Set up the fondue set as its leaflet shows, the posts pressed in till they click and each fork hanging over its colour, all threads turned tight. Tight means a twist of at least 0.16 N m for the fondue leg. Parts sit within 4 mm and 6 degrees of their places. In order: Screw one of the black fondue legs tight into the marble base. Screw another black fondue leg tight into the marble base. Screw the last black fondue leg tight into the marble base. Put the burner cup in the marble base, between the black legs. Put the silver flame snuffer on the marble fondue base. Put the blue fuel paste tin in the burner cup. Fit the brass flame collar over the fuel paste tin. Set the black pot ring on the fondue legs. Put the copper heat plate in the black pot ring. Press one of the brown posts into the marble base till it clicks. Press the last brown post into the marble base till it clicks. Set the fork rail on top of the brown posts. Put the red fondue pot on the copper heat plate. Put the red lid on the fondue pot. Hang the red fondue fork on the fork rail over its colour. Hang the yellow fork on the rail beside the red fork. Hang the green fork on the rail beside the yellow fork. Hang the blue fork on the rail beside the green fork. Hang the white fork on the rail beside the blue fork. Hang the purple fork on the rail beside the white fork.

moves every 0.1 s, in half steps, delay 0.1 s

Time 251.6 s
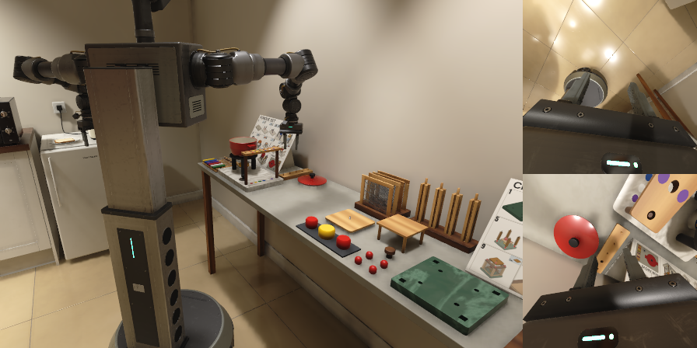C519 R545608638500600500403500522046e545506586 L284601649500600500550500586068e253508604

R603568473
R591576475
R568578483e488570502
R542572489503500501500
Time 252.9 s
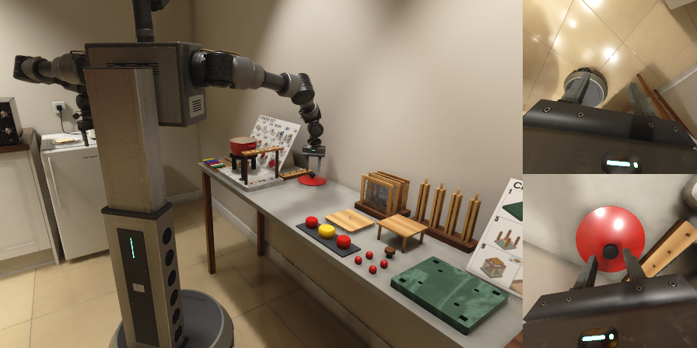C519 R567632633500600501403500523046e542527587 L284601649500600500550500586068e253508604

R499500503
hold
hold
hold
R500520500497498499500
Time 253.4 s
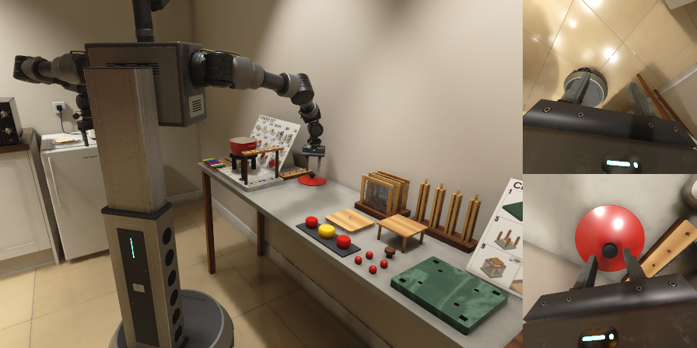C519 R567632633500600501403500523046e542527587 L284601649500600500550500586068e253508604

R498540501
R498544501
R500534500
R500520500
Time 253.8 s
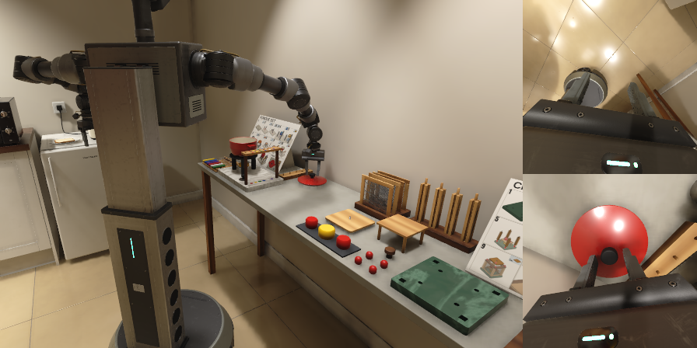C519 R567639633500600499402500522046e537534591 L284601650500600500550500586068e253508604

hold
hold
hold
R500500500500500500460
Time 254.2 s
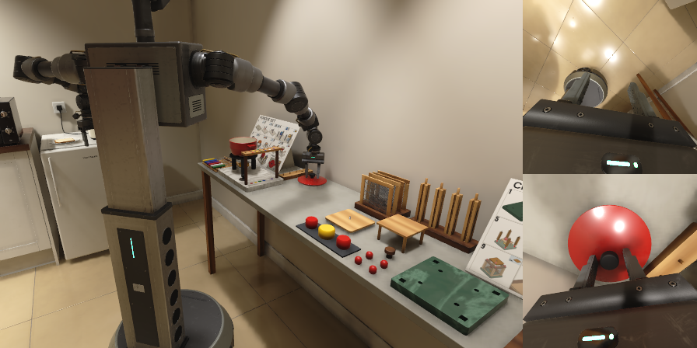C519 R567641633500600500402500522046e536535591 L284601649500600500550500586068e253508604

R500500500500500500460
R500500500500500500460
R500498500500500500461
hold
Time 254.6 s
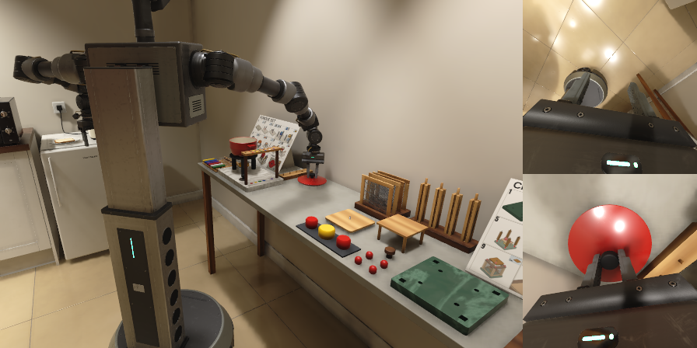C519 R567641633500600500402500522029e536535591 L284601649500600500550500586068e253508604

hold
R500494500
R500470500
R500440500
R494408501
R483384502
